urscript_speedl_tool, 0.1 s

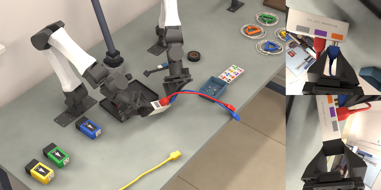R -10 1284 1288, 76 63 -17, 65 -76 5, 48. L 93 1311 1373, 14 74 -66, 52 52 68, 27. Camera 1387, -1 68 73, 100 2 0

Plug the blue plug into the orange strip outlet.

speedl(in_tool([0.007, -0.002, -0.001, 0.01, 0.04, 0.01]), a=5) # right
rq_move(127) # right
speedl(in_tool([0.031, 0.006, 0.011, -0.02, 0.10, -0.05]), a=5) # left
rq_move(197) # left
